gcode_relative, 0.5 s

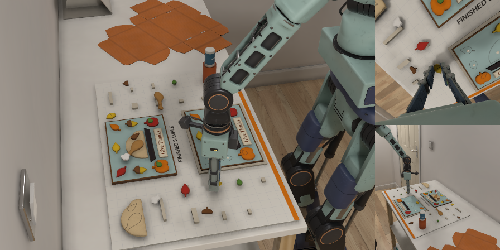R 472 192 40, 0 0 -100, -35 -94 0, 23. Base. Camera 711 1060 1018, -14 -74 -66, -98 20 -1

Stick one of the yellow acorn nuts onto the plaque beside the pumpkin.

G91 G1 X-23.2 Y-39.4 Z28.2 A0.0 B0.0 C0.0 S14.9
